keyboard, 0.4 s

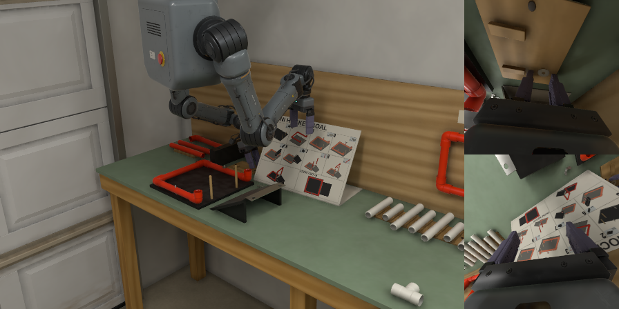R 246 593 1822, 0 100 0, -46 0 89, 94. L 72 849 2085, 27 92 -27, 70 0 71, 33. Base. Camera 873, -1 36 93, 100 4 0

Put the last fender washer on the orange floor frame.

L> a1 r11 i3 j3
